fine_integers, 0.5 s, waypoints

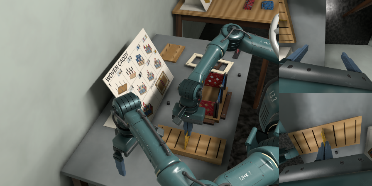R 375 111 81, 0 -1 -100, 98 21 0, 2. L 418 399 215, 0 0 -100, 0 100 0, 110. Base. Camera 31 855 954, 46 -62 -63, -83 -55 -8
37525,11080,8137,19741,24348,-70,171,41775,39857,21479,-2,-31412,4,11000,0,0,0

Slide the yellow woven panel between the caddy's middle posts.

37921,8626,14206,21662,22650,-41,0,41751,39844,21496,-3,-31414,3,11000,1,3,0
